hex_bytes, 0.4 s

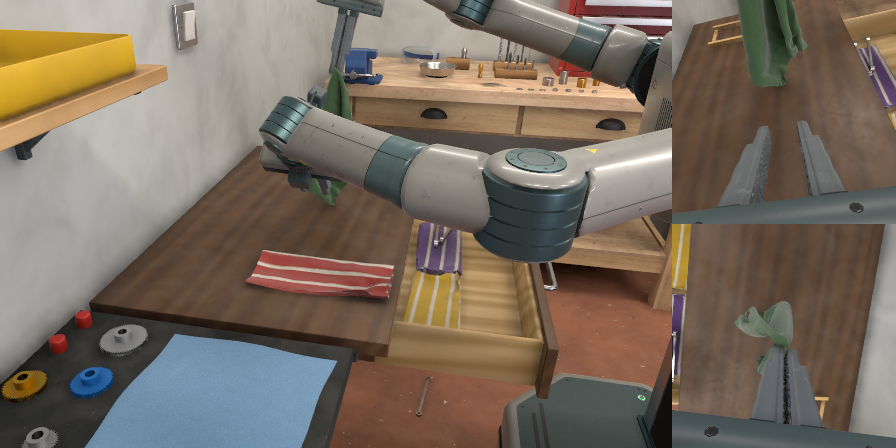R 3 221 1172, -21 97 -11, -96 -18 22, 3. L -36 385 930, 9 64 76, 98 8 -18, 30. Base. Camera 1333, 0 45 89, 100 -1 0

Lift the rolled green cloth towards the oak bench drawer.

8348576D27CE86D81BFFF8117FE8247FF8AF7F6C39800800800
